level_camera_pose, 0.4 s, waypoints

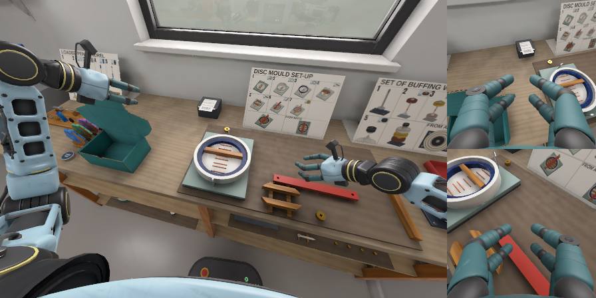R 292 447 306, -40 70 59, 84 1 55, 29, tips 19 -22 131, 19 23 131, -19 23 131, -19 -23 131. L -291 237 430, 35 64 68, 89 0 -46, 24, tips 19 20 131, 19 -20 131, -19 -20 131, -19 20 131. Base. Camera 558, 0 76 65, 100 0 0
R573612326460570559584501555029t500500500i500500500m500500500r500500500 L427559357535564568589500454024t500500500i500500500m500500500r500500500 B500500500

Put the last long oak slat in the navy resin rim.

R611612312485571568598501521029
